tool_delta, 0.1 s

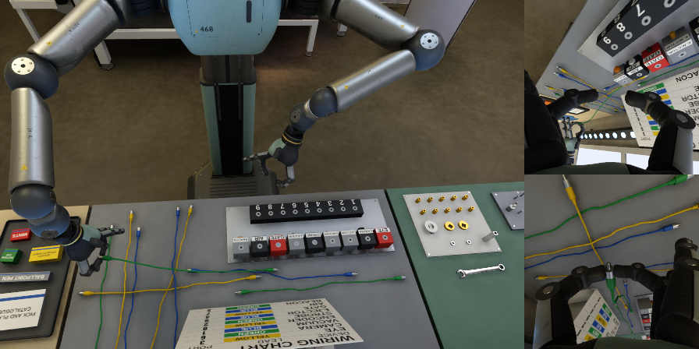R -404 899 312, 15 99 -1, 12 -1 99, 6, tips 0 -15 128, 23 85 142, 0 9 130, -23 85 142. L 72 851 560, -33 88 -34, 72 -1 -70, 32, tips 0 26 129, 23 -101 130, 0 -24 131, -23 -103 129. Base. Camera 1049, 4 83 56, 100 -5 0

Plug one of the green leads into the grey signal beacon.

R532504474500492506494t500516490i500500500m500475481r500500500 L500501500500500500499t500500500i500499499m500500500r500500500 B500500500
